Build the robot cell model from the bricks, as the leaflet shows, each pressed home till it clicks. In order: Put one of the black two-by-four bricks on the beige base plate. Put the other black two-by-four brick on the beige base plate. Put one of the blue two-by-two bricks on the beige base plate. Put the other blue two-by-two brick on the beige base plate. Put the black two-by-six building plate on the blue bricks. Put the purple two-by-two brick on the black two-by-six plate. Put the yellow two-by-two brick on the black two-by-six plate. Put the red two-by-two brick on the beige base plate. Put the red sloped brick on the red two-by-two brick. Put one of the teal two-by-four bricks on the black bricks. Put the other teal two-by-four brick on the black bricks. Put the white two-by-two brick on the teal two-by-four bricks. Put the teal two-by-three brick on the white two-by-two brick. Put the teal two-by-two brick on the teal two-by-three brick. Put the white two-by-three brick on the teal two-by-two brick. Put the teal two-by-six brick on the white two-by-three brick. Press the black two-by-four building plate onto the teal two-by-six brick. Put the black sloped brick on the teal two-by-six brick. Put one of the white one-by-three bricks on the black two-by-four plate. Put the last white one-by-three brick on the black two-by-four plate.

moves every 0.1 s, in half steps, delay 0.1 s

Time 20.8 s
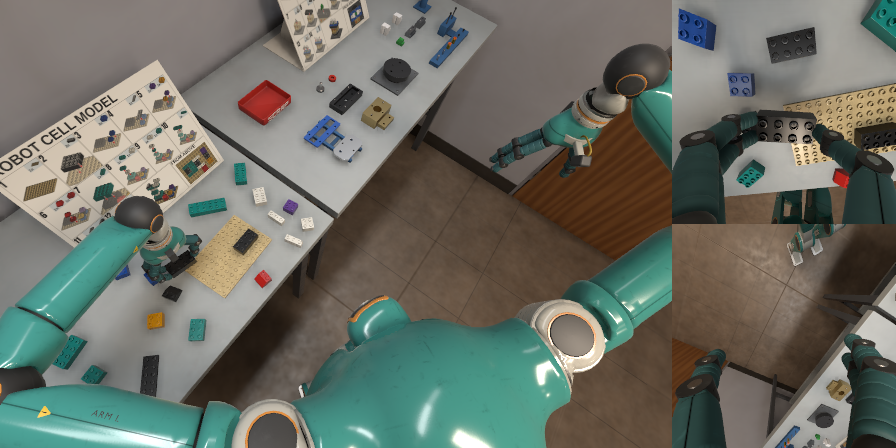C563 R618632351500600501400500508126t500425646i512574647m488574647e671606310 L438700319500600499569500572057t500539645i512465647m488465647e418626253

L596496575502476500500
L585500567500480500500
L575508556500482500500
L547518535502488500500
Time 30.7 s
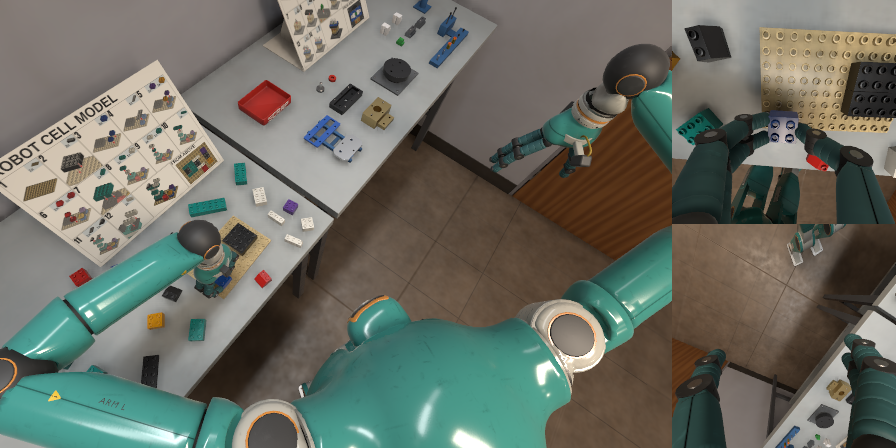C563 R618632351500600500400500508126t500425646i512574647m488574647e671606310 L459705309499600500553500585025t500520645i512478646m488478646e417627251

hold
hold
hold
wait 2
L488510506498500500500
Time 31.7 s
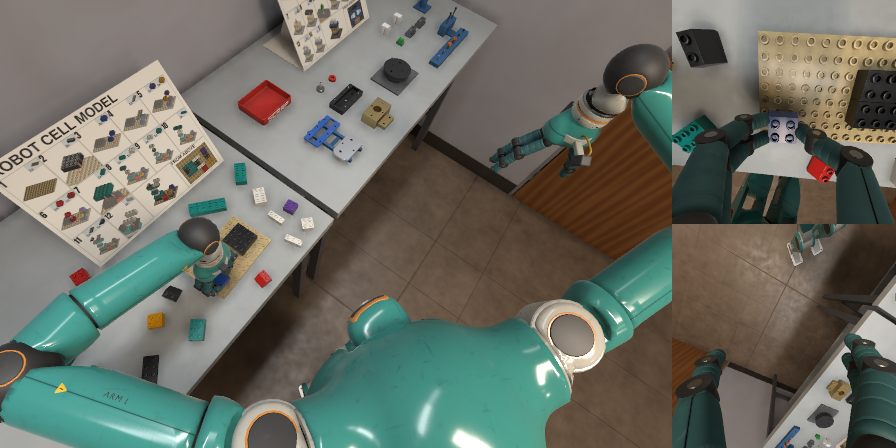C563 R618632351500600501400500508126t500425646i512574647m488574647e671606310 L455710310499600497553503585025t500520645i512478646m488478646e418629252

L500508500
L500504500
L500502500
L502502500
hold
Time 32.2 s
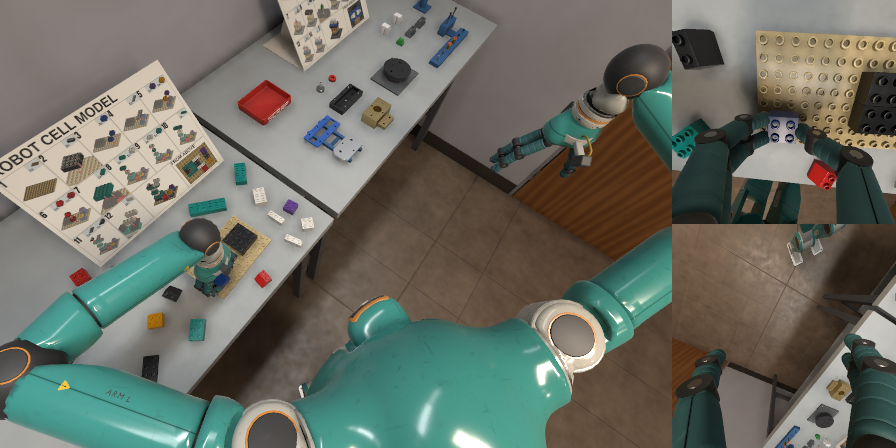C563 R618632351500600501400500508126t500425646i512574647m488574647e671606310 L456711310499600498553503585025t500520645i512478646m488478646e418630253

L500502502
L497502503
L498502502
L497502497
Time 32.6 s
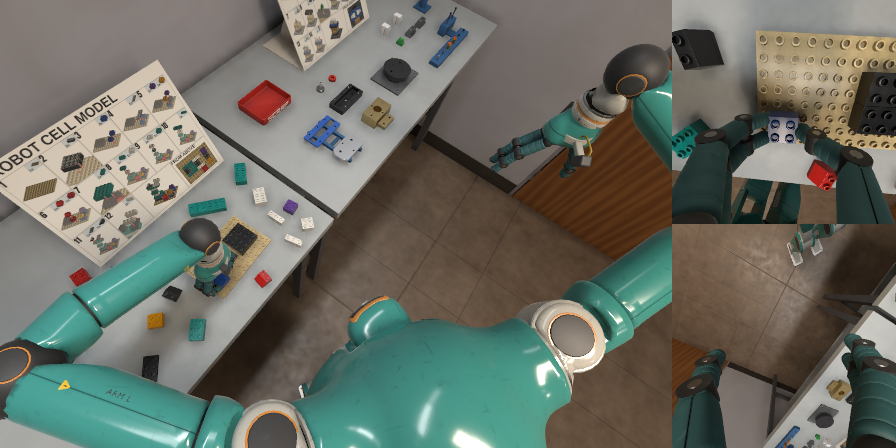C563 R618632351500600501400500508126t500425646i512574647m488574647e671606310 L455711311499600497553503585025t500520645i512478646m488478646e418630253

L501502496
L503502497
L502506498
L500508500
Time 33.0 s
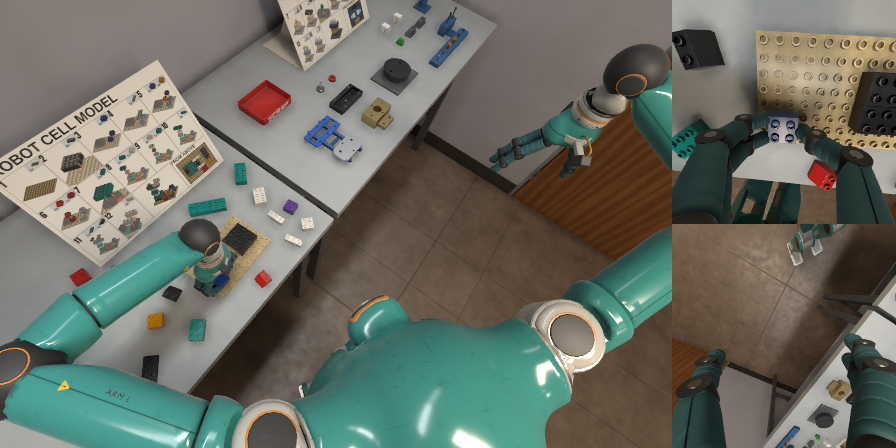C563 R618632351500600501400500508126t500425646i512574647m488574647e671606310 L455711310498600498553503585025t500520645i512478646m488478646e418630252

L500512500
L500516498
L500518498
L500518498
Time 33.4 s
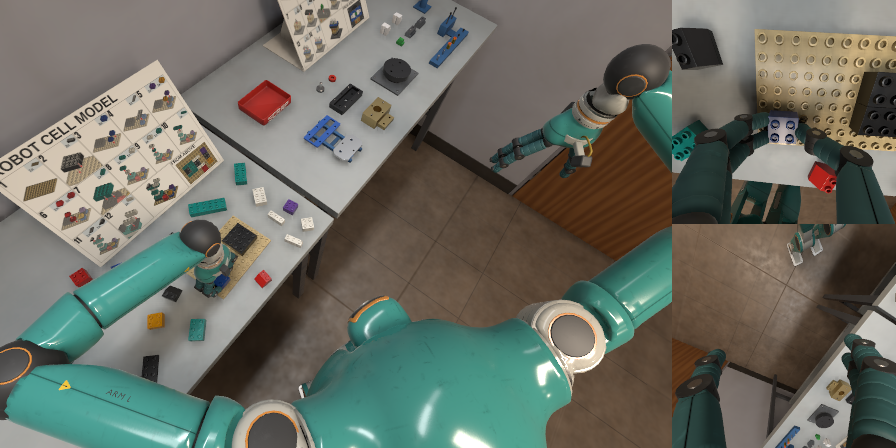C563 R618632351500600501400500508126t500425646i512574647m488574647e671606310 L455712310498600498553503585025t500520645i512478646m488478646e418630253

hold
hold
L500508498t500476489i500520493m500520493
L500498500t500491497i500507498m500507498
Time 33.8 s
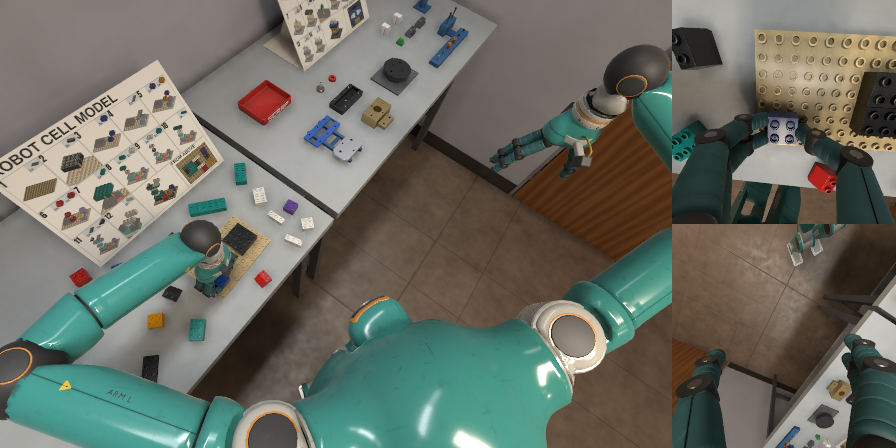C563 R618633351500600500400500508126t500425646i512574647m488574647e671606310 L455712310498600498553503585025t500520645i512478646m488478646e418630253

L500498500t500501500i500499500m500499500
L500496500t500502500i500498500m500498500
L500480500t500503500i500497500m500497500
L496462501t500503500i500497500m500497500
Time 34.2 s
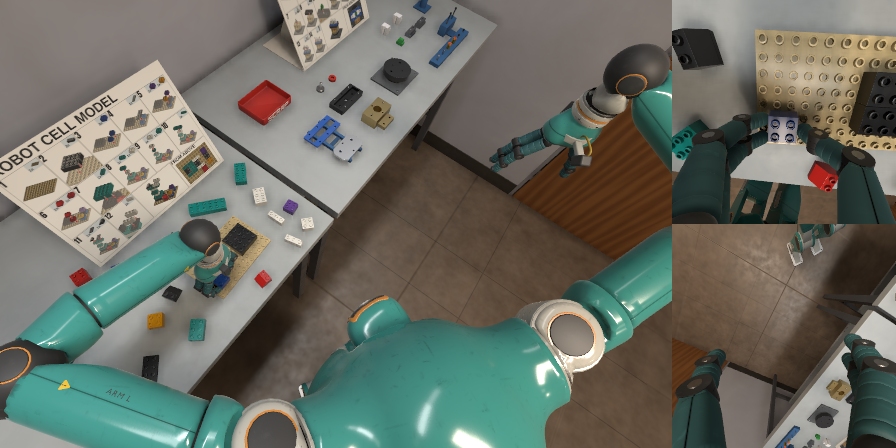C563 R618632351500600501400500508126t500425646i512574647m488574647e671606310 L455710310499600497553503585031t500523645i512475647m488475647e418630252

L469452503502508500500t500513500i500489500m500489500
L440454503500516498500t500515500i500488500m500488500e496466464
L410474506500522498500t500512500
L391498508500528498500
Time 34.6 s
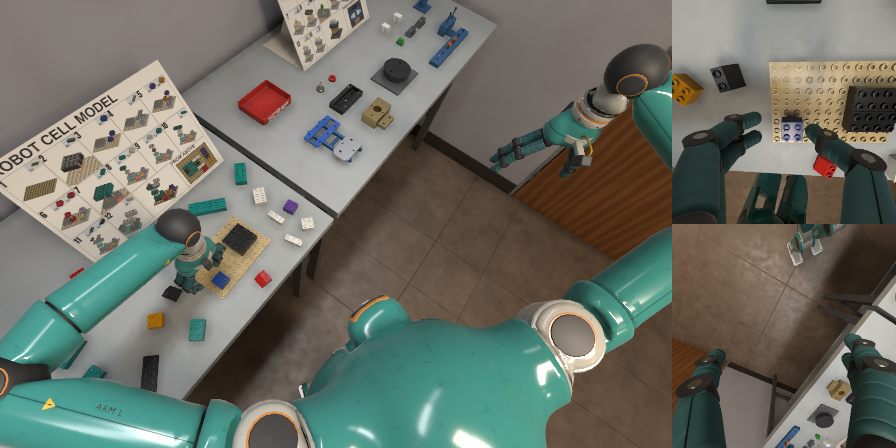C563 R618632351500600501400500508126t500425646i512574647m488574647e672606310 L443701311499600499562502579055t500536645i512464647m488464647e417624245

L384514506500530498500
L381510510502530498500
L383508508502530500500
L385508509502530500500
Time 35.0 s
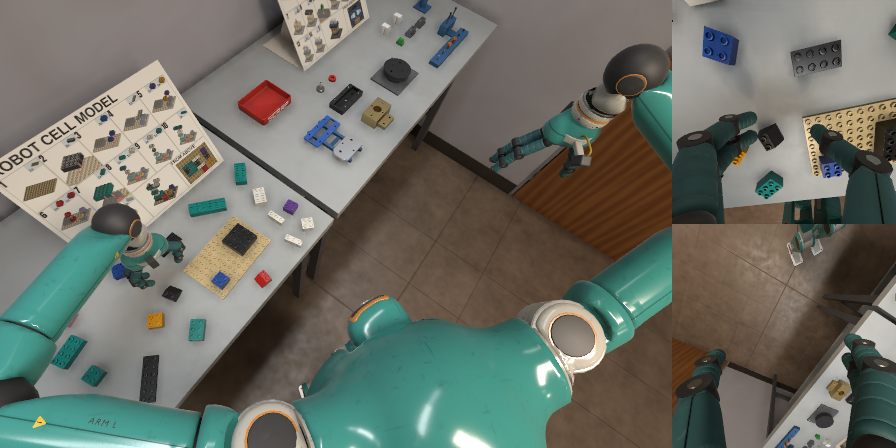C563 R618632351500600501400500508126t500425646i512574647m488574647e671606310 L417703312500600499578500563058t500538645i512463647m488463646e416625241

L397508509502528500500
L412508507500524500500
L436506504500516500500
L460504503502510502500
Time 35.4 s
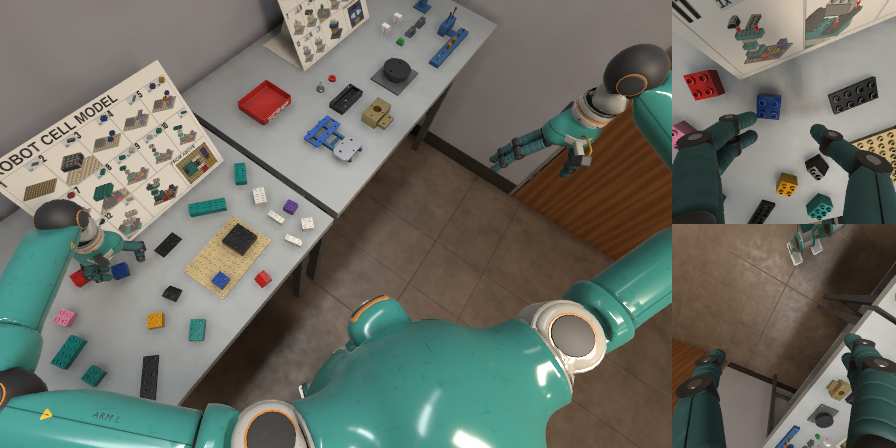C563 R618632351500600501400500508126t500425646i512574647m488574647e671606310 L398704314501600500587499549058t500538645i512463647m488463646e416629244

L481502502502506502500
hold
hold
hold
hold
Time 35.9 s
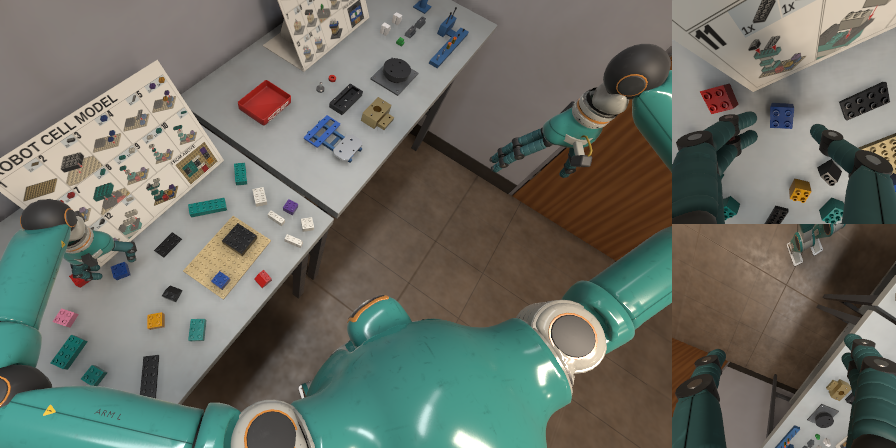C563 R618632351500600501400500508126t500425646i512574647m488574647e671606310 L395705314500600500589500546058t500538645i512463647m488463646e416629244

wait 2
L496518499t500495500i500505500m500505500
L494536499e500508508
L498540498500502500500i500505500m500505500
L500532500t500496500i500505500m500505500
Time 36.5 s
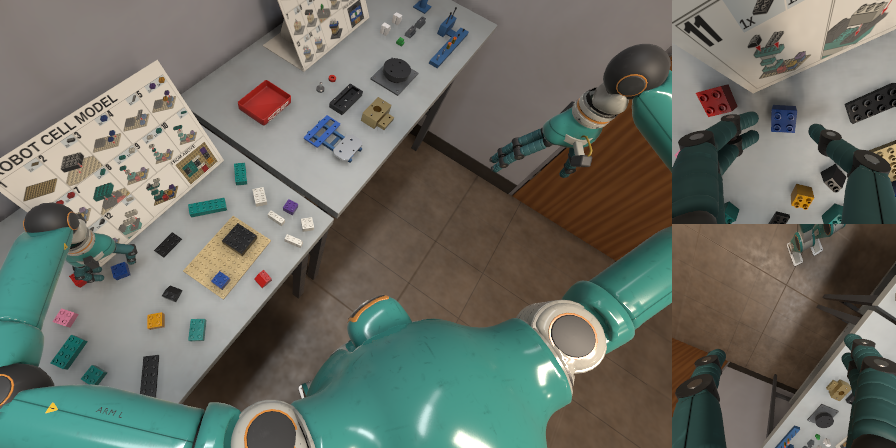C563 R618632351500600500400500508126t500425646i512574647m488574647e671606310 L395710313500600500589500546051t500534645i512466647m488466647e416631246

L500518500t500496500i500505500m500505500
Lt500496500i500505500m500505500
Lt500496500i500505500m500505500
Lt500496500i500505500m500505500
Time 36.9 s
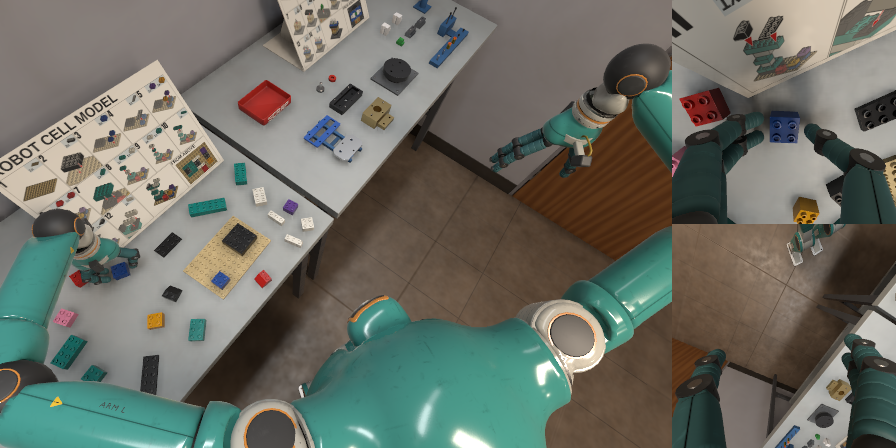C563 R618632351500600501400500508126t500425646i512574647m488574647e671606310 L395713313500600500589500546042t500530645i512471647m488471647e416632246

Lt500496500i500505500m500505500
Lt500496500i500505500m500505500
Lt500496500i500505500m500505500
Lt500496500i500505500m500505500
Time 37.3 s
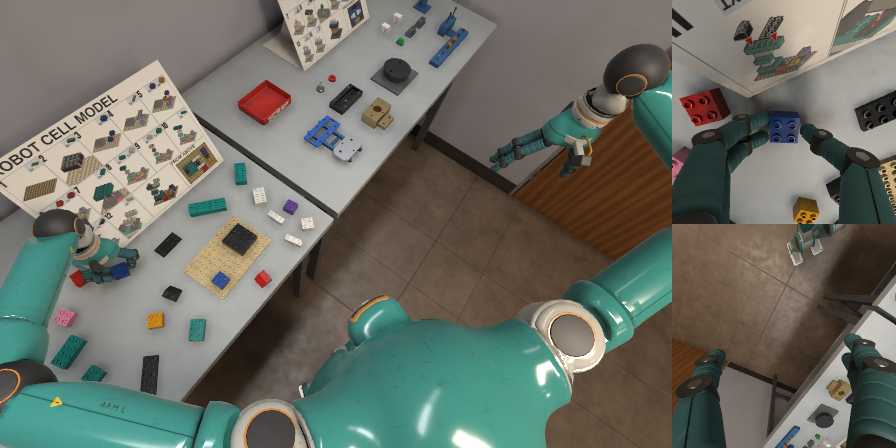C563 R618632351500600501400500508126t500425646i512574647m488574647e671606310 L395713313500600500589500546031t500525645i512477647m488477647e416632246

Lt500501500i500505500m500505500
Lt500494499i500505499m500504499
Lt500481493i500514495m500513495
Lt500469486i500521491m500521491
L500496500t500467483i500524489m500524489
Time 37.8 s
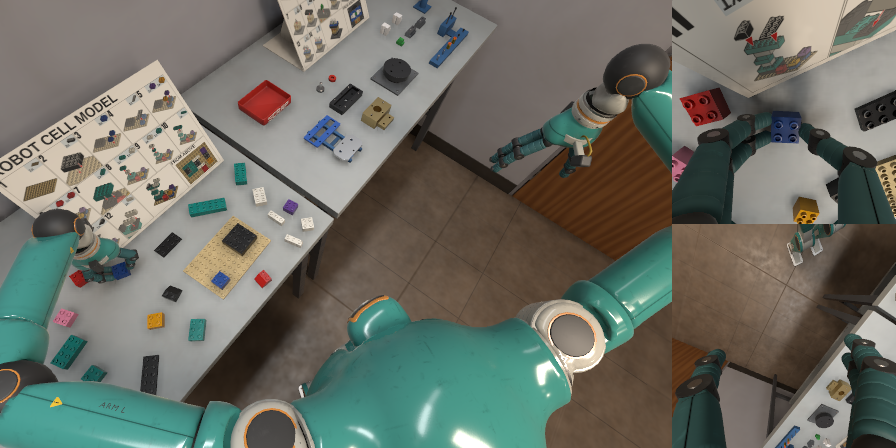C563 R618632351500600501400500508126t500425646i512574647m488574647e671606310 L395713313500600500589500546026t500523645i512480647m488480646e416632246

L500480500t500467484i500525489m500525489
L506460501500498500500t500468484
L534452502498490500500i500526489
L567456501498480500500
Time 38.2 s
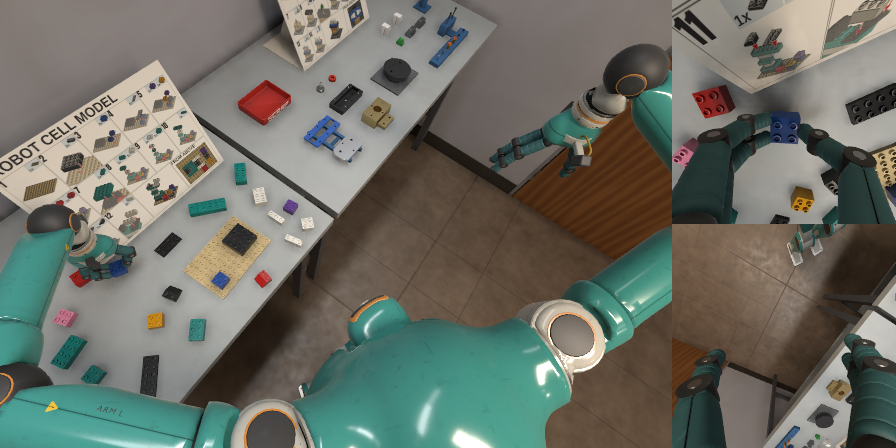C563 R618632351500600501400500508126t500425646i512574647m488574647e671606310 L398706314500600500587500549025t500522644i512480647m488480646e416628244

L596476503500470502500
L614498505500464502500
L620508505498464500500
L618510504498464498500
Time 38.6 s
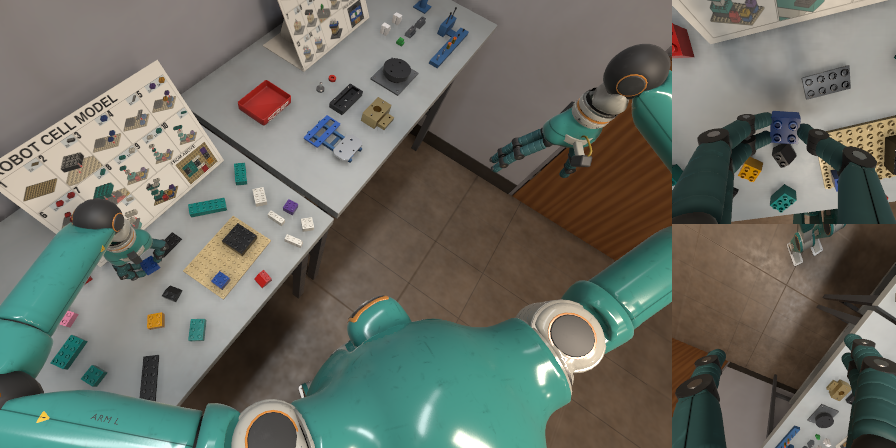C563 R618632351500600500400500508126t500425646i512574647m488574647e671606310 L421703315499600500573501569025t500522644i512480647m488480646e416626244

L610510505500464500500e506500528
L598508504500468500500
L569504503500478498500
L545504502500486498500
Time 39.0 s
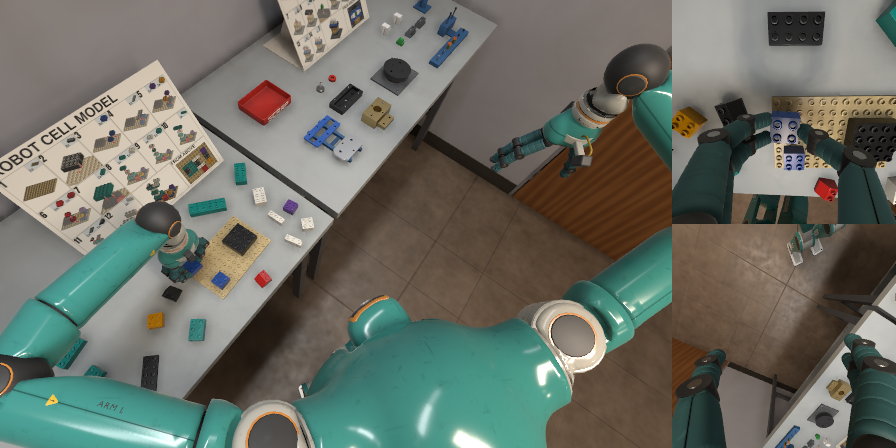C563 R618632351500600500400500508126t500425646i512574647m488574647e671606310 L442705316499600500556501583025t500522644i512480647m488480646e417627249

L520500501
hold
L500500500
hold
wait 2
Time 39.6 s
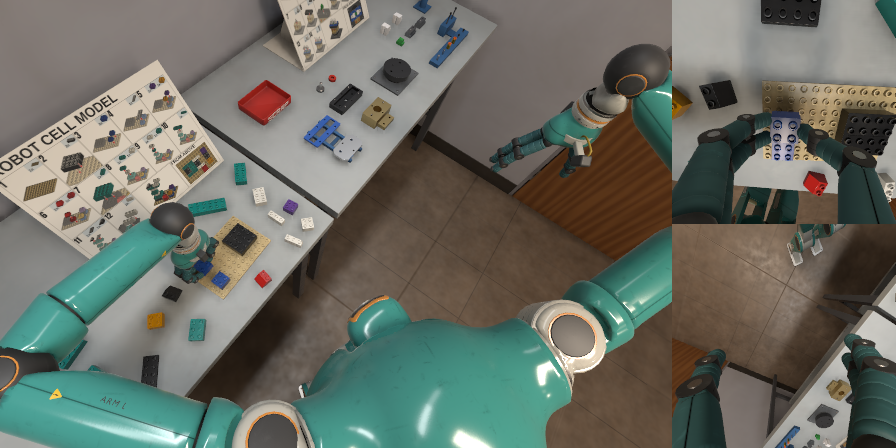C563 R618632351500600501400500508126t500425646i512574647m488574647e671606310 L445705316500600500553500585025t500522644i512480647m488480646e417627250

hold
L490510508498498502500
L481520512
L483524511
L490520506500500502500
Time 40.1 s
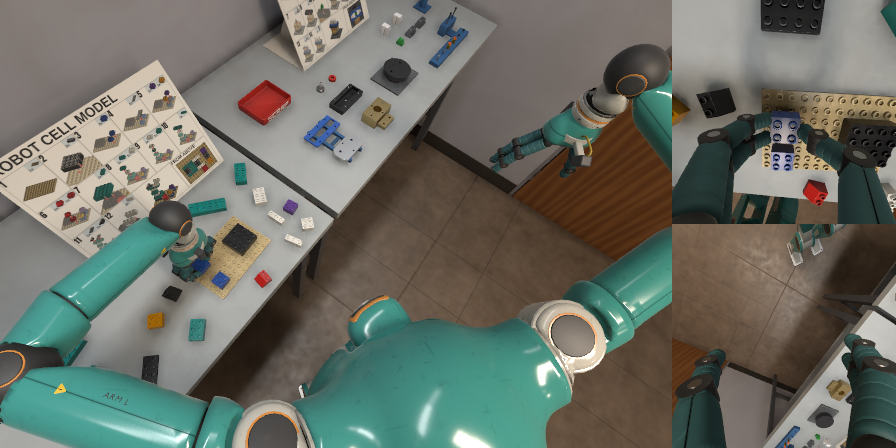C563 R618632351500600501400500508126t500425646i512574647m488574647e671606310 L442709318499600499553502585025t500522644i512480647m488480646e418629252

L496514501
L498508500
L500504500
hold
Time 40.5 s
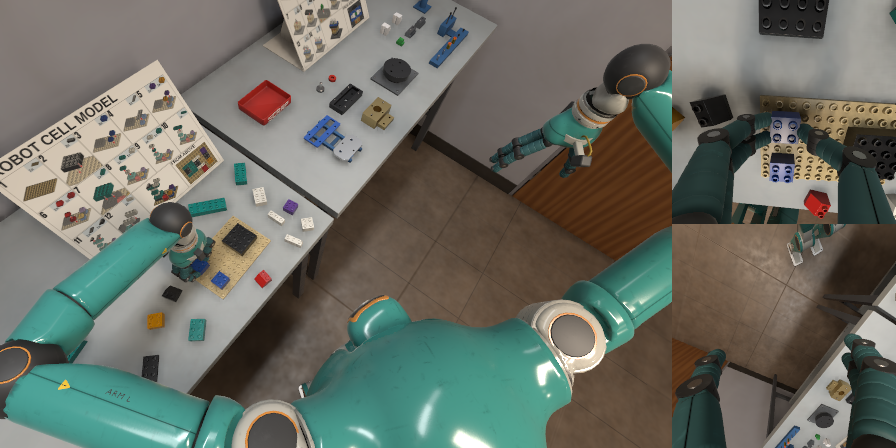C563 R618632351500600501400500508126t500425646i512574647m488574647e671606310 L441711318498600498553502585025t500522644i512480647m488480646e418630253

L502502500
L504502501
L502502502
L497502503
L496502501
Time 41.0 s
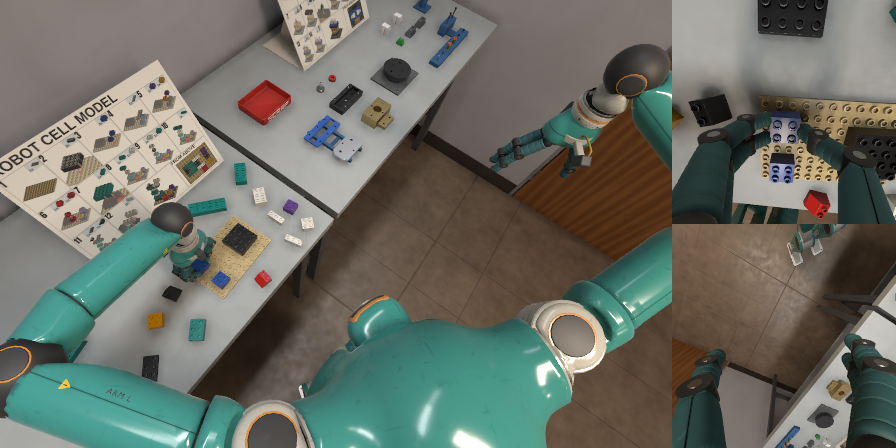C563 R618632351500600501400500508126t500425646i512574647m488574647e671606310 L441711318498600498553502585025t500522644i512480646m488480646e418630253

L497502497
L499502496
L503504497
L502506498
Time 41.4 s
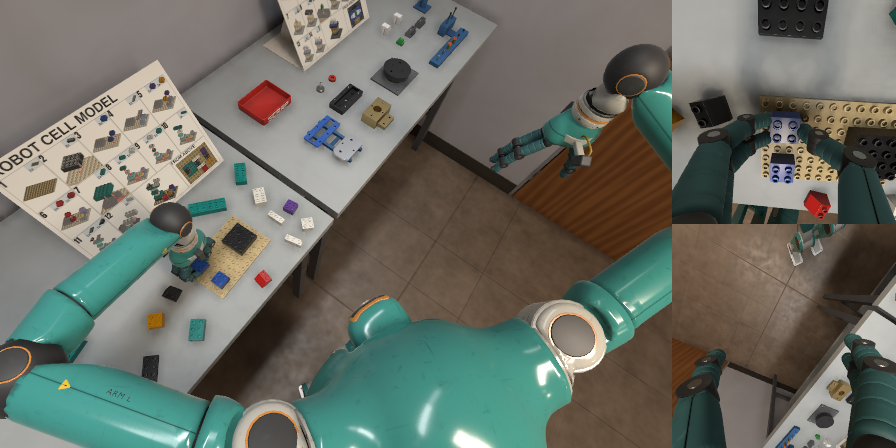C563 R618632351500600500400500508126t500425646i512574647m488574647e671606310 L441711318498600499553502585025t500522644i512480646m488480646e418630253

L500508500
L500512498t500469485i500526488m500526489
L500516498
L500518498
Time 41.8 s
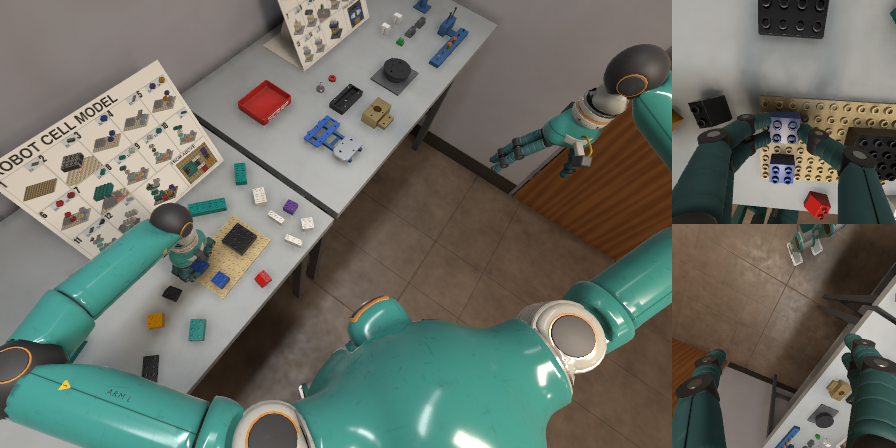C563 R618632351500600501400500508126t500425646i512574647m488574647e671606310 L441712318498600499553502585025t500522644i512480646m488480646e418630253

L501518496
hold
L501518496
hold
hold
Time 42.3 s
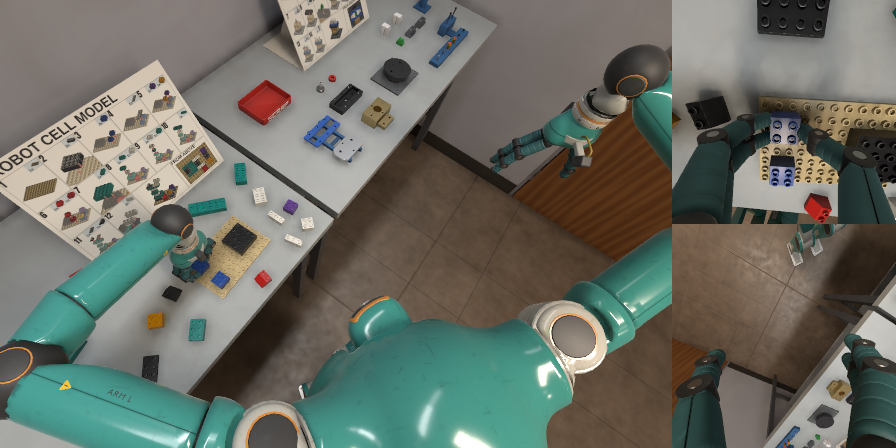C563 R618633351500600500400500508126t500425646i512574647m488574647e671606310 L441712318498600499553502585025t500522644i512480646m488480646e418630253

L500508498t500483494i500513496m500513496
L500500500500498500500t500500501i500501500m500501500
L500498500t500501500i500499500m500499500
L500498500t500503500i500498500m500498500
L500486500t500503500i500497500m500497500
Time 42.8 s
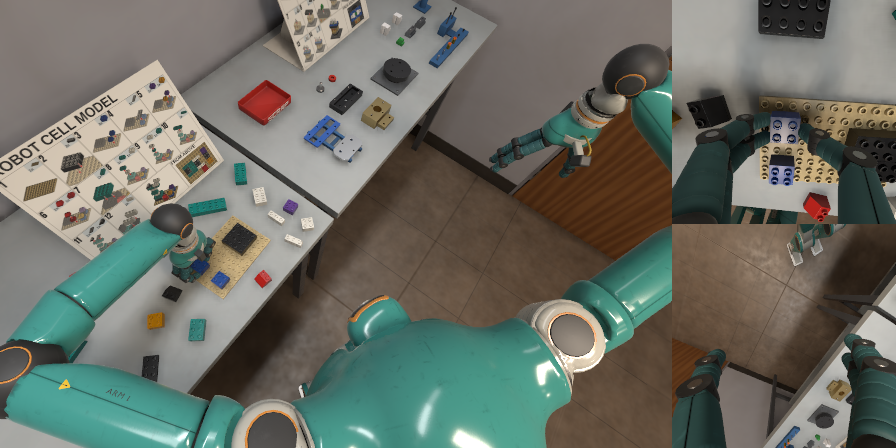C563 R618632351500600501400500508126t500425646i512574647m488574647e671606310 L441711318498600499552502585029t500524645i512478647m488478647e418630253

L500470500t500508500i500490500m500491500
L500450500t500510500i500490500m500490500
L500442500t500507500
L500450500i500496500
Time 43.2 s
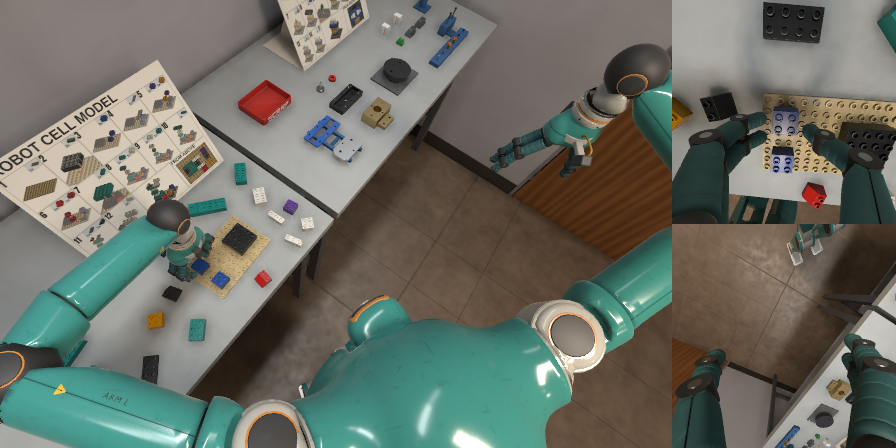C563 R618632351500600501400500508126t500425646i512574647m488574647e671606310 L441703318498600499552502586046t500533645i512470647m488470647e418626251

L500462500
L500480500m500499500
Lt500500501
hold
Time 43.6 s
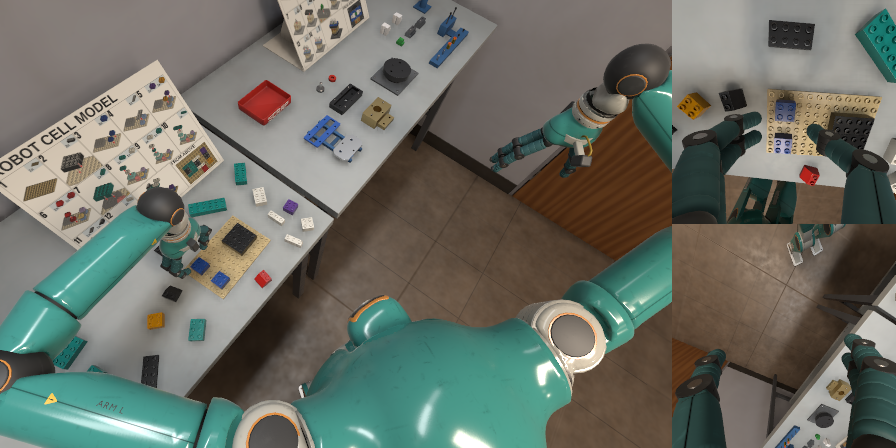C563 R618632351500600501400500508126t500425646i512574647m488574647e671606310 L441696318498600499552502586050t500534645i512467647m488467647e418624250

hold
Lt500502501i500497501m500498501
Lt500512503i500488503m500488503
Lt500526503i500474503m500474503
Lt500532501i500469501m500465500
Lt500527498i500471497m500474498
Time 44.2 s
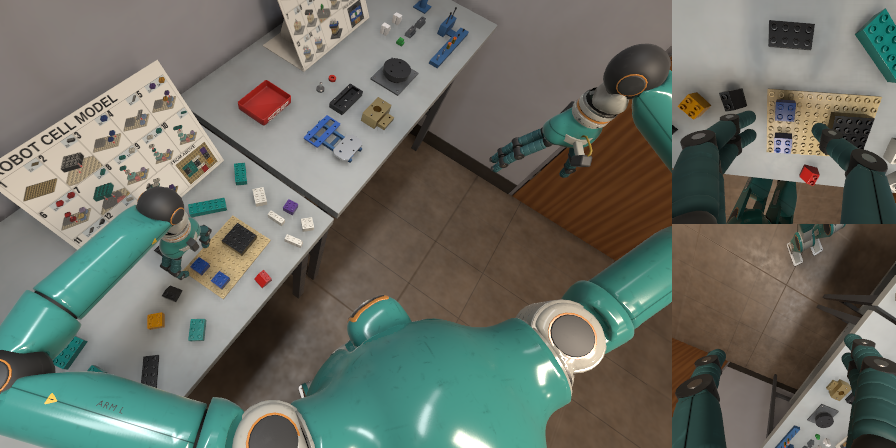C563 R618632351500600501400500508126t500425646i512574647m488574647e671606310 L441696318498600499552502586084t500551649i512450650m488450650e418624250

Lt500517497i500481496m500482496
Lt500511496
Lt500506498
Lt500502499
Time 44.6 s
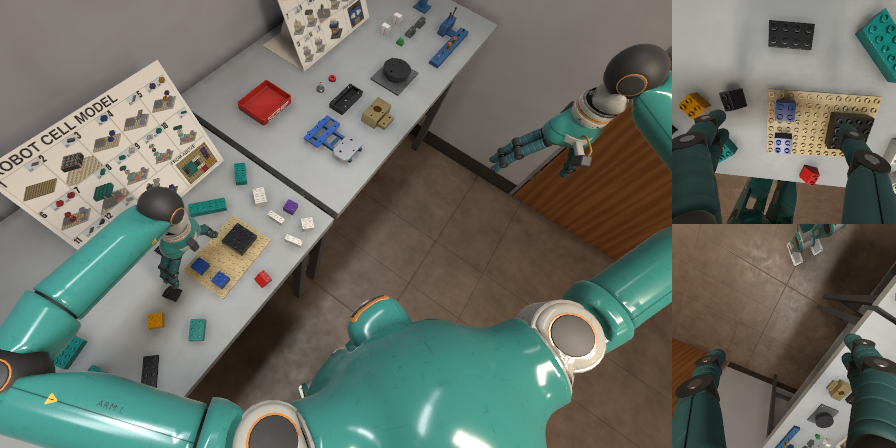C563 R618632351500600501400500508126t500425646i512574647m488574647e671606310 L441696318498600499552502586126t500574646i512427647m488427647e418624250

L499502496500502500500t500491500i500508500m500508500
L497504487500506500500t500487500i500512500m500512500
L493506476500510500500t500489500i500512500m500512500
L489506467500514500500t500491500i500511500m500511500
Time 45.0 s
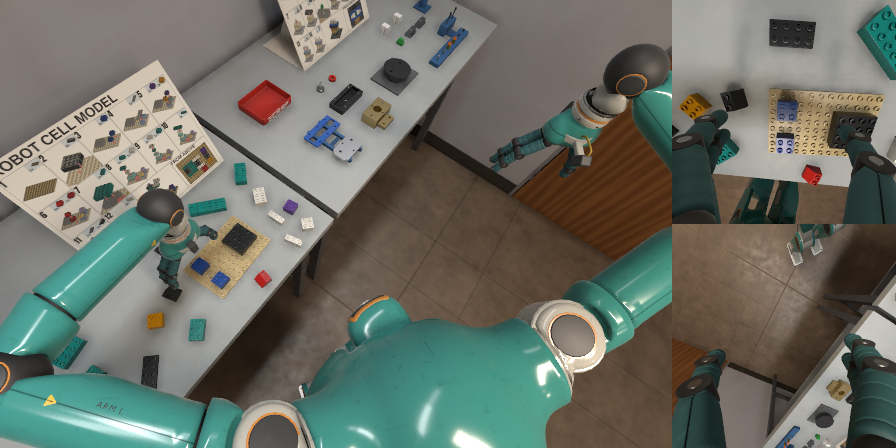C563 R618632351500600501400500508126t500425646i512574647m488574647e671606310 L441697316498600499554502584112t500565646i512436647m488436647e417624247

L486510454500518500500t500493500i500511500m500511500e495486460
L484514445498522500500t500494500i500511500m500511500
L484514437498526498500t500494500i500511500m500511500
L481514432500528498500t500494499i500511496m500511496
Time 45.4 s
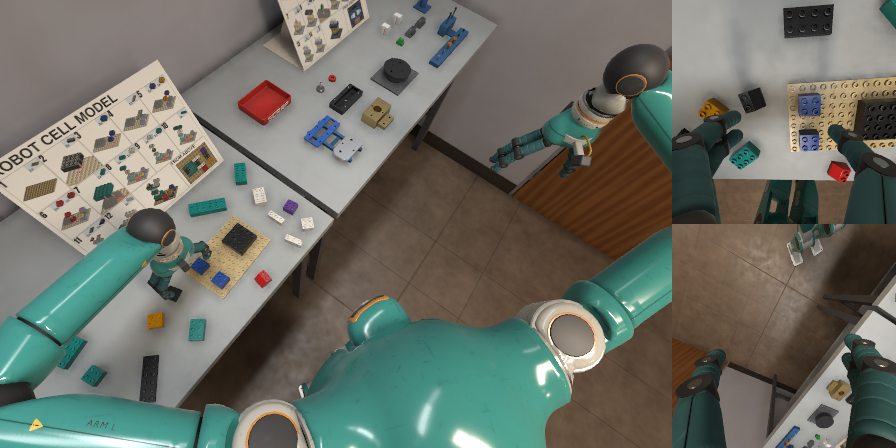C563 R618632351500600501400500508126t500425646i512574647m488574647e671606310 L438699306498600499566502575091t500557646i512449647m488449647e416621236

L479516430500528498500t500493499i500511492m500511492
L481516430498528500500t500492500i500512487m500513487
L481516432498526500500t500491497i500509489
L479516432500528498500t500491494i500504493
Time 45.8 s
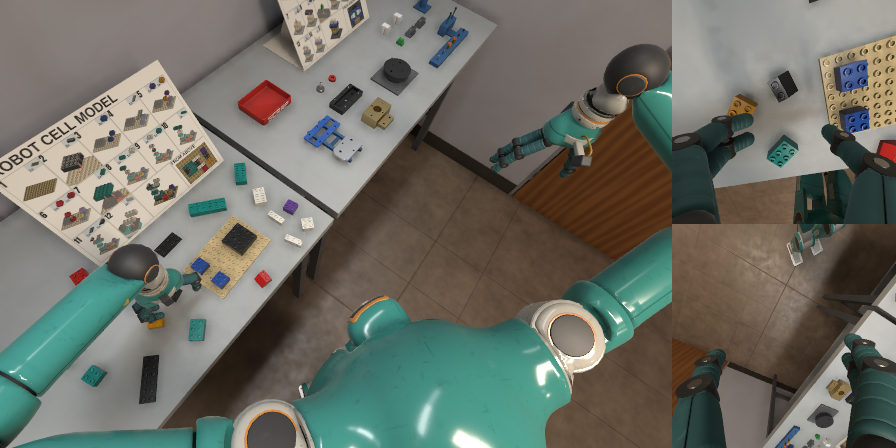C563 R618632351500600501400500508126t500425646i512574647m488574647e671606310 L434703290498600499581502559067t500549645i512464637m488464637e417617222

L481516432500528498500t500491490i500503495m500502495
L481516432500528500500t500492490
L481516432500528500500t500496494
L481516430500528500500t500497496
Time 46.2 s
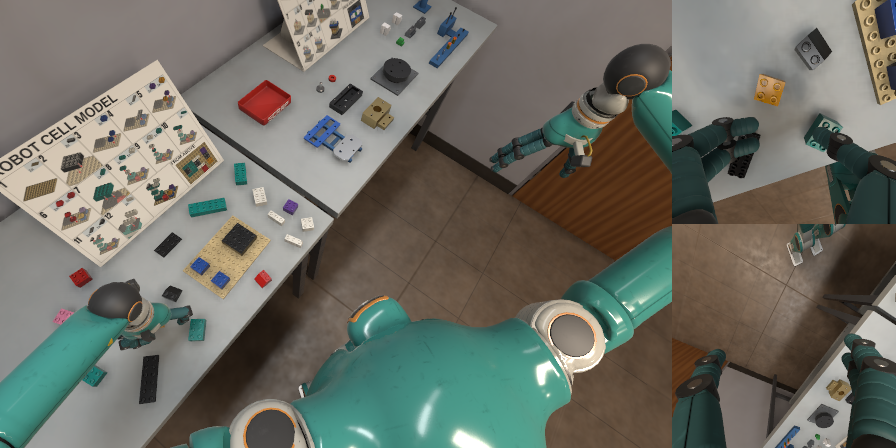C563 R618632351500600501400500508126t500425646i512574647m488574647e671606310 L429706275499600500592501540051t500537635i512468631m488468631e421612209

L482514434500526500500t500497496
L482512443500524498500t500497499i500501500m500501500
L484512451498520498500t500496501i500504499m500504499
L489510458498516500500t500499498i500500501m500500501
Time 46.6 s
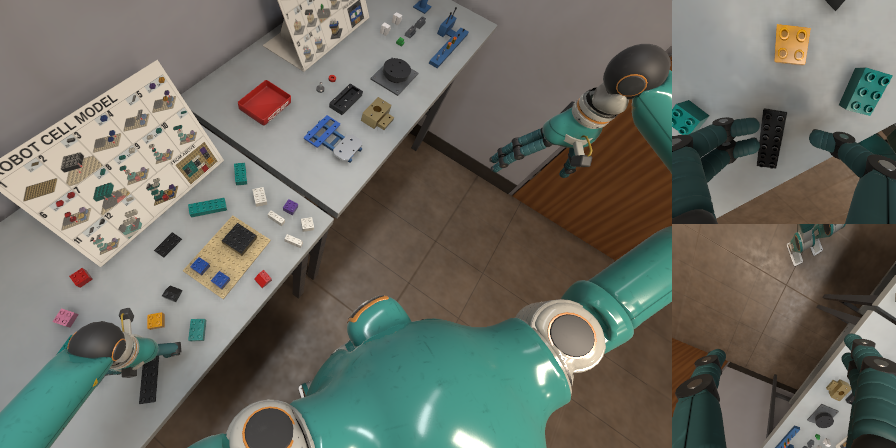C563 R618632351500600501400500508126t500425646i512574647m488574647e671606310 L426709261500600500598500521048t500533631i512469630m488468630e426607200

L493506470500512500500i500499500m500499500
L495504478500508500500e508498483
L496504489500504500500m500499500
hold
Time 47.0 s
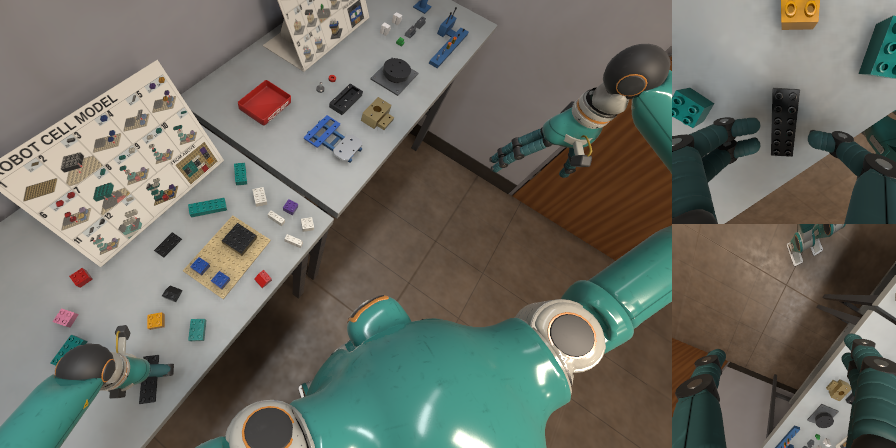C563 R618632351500600501400500508126t500425646i512574647m488574647e671606310 L424710255500600500599500513047t500532629i512469630m488468630e428605197

L498500498
hold
hold
hold
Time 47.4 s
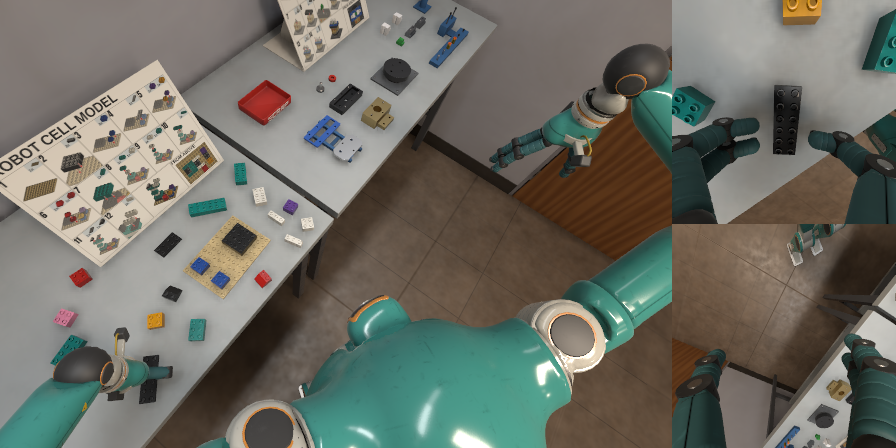C563 R618632351500600501400500508126t500425646i512574647m488574647e671606310 L424710255500600500599500513047t500533629i512469630m488468631e428605197

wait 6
L502518498
L505536497
L505538497
L502530498
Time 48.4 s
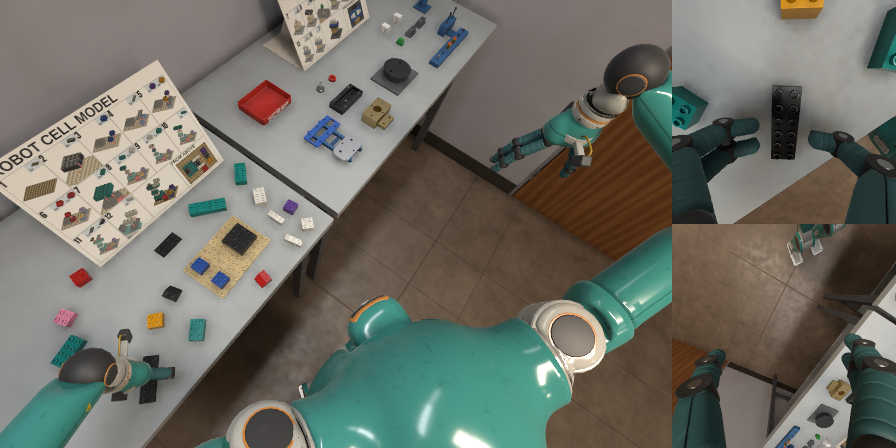C563 R618632351500600501400500508126t500425646i512574647m488574647e671606310 L425715254500600500599500513047t500533629i512469630m488468631e426607200

L500516500
hold
L500500500
hold
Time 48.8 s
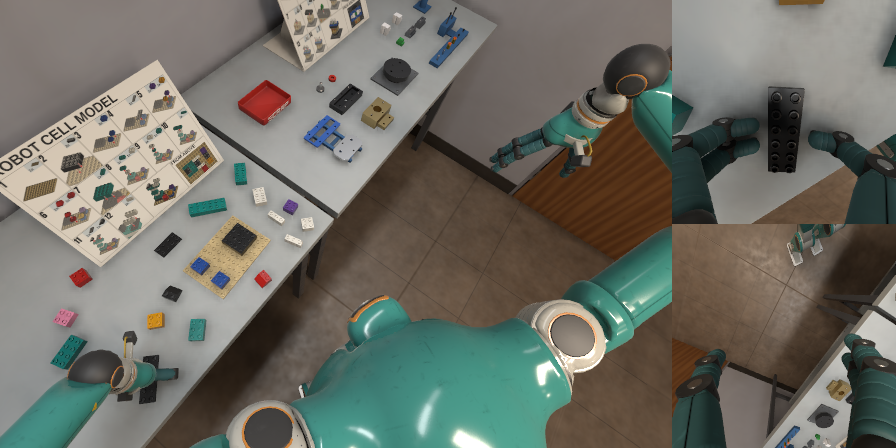C563 R618632351500600501400500508126t500425646i512574647m488574647e671606310 L425718254500600500599500513047t500533629i512469630m488468631e425608201

hold
L500504500
L500508500
L500500500
Li500499501
L500500500
